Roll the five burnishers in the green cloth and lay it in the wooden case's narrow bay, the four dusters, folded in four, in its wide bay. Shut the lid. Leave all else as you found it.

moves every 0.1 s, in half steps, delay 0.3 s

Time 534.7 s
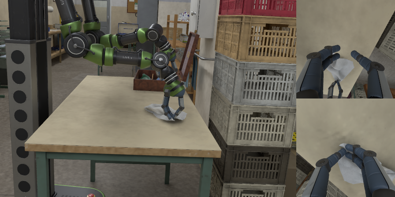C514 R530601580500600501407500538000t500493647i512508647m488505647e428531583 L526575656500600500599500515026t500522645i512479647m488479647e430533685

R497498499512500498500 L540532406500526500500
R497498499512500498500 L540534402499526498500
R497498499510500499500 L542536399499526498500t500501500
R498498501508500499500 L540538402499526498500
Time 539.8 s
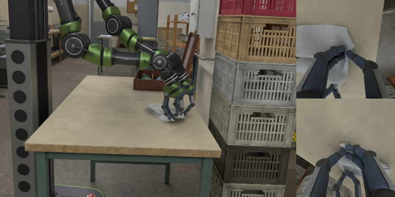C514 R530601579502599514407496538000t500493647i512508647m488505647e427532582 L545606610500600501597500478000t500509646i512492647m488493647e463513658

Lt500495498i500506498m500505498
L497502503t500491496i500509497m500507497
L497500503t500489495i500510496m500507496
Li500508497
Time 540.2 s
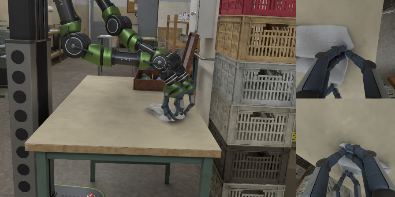C514 R530601579502599514407496538000t500493647i512508647m488505647e427532582 L545606610500600501597500478000t500509646i512492647m488495648e463513658

hold
hold
L496500501
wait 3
R498494501 L497494503t500487494i500510496m500510496
R498490501 L497486503t500484493i500512495m500512495
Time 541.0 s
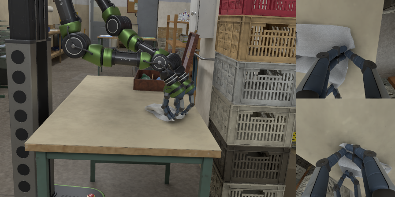C514 R530601579502599514407496538000t500493647i512508647m488505647e427532582 L545606610500600501597500478000t500507646i512495647m488495647e463513658

R496484501498500501500 L496476506m500512494
R497478503 L494466506
R495472504496498501500 L490460508498500501500t500485492i500512494
R495468504 L486456509
R492464503496498499500 L486452509
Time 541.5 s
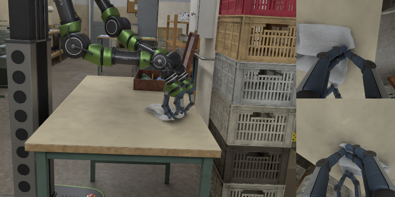C514 R530600579501599513407496538000t500493647i512508647m488505647e427532582 L545603611500600501597500478000t500507646i512495647m488495647e460515660

R492462503496498499500 L485450512
R489458506496496499500 L482448515500498500500
R486458509 L479448518
R488468508498496501500 L480462515
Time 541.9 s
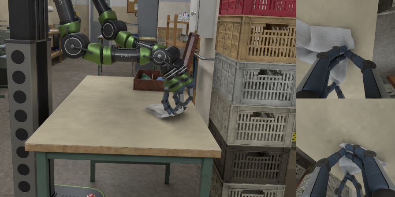C514 R529594580501599511407497537000t500493647i512508647m488505647e426532582 L543596612500600500597500478000t500507646i512495647m488495647e456519663

hold
L493490504
R499496503
hold
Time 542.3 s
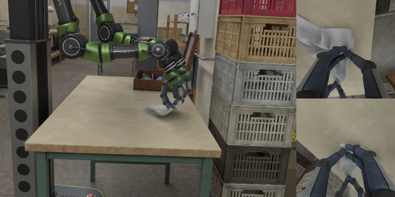C514 R528589581501599510406497535000t500493647i512508647m488505647e424532582 L540589614500600500598500479000t500507646i512495647m488495647e451523666

hold
hold
R489480510498498501500 L485482512500496500500
R477464520496496499500 L472464522500494500500
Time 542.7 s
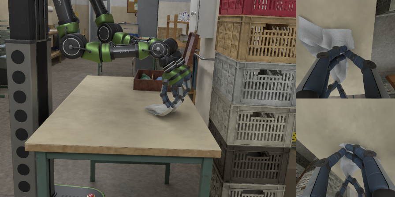C514 R528589581501599510406497535000t500493647i512508647m488505647e424532582 L540589614500600500598500479000t500507646i512495647m488495647e451523666

R467442533496494499500 L457442534500492500500
R457430540494492500500 L445428544500492500500
R452418546494490500500 L437418549501490502500
R449414549494488500500 L433414552501490502500
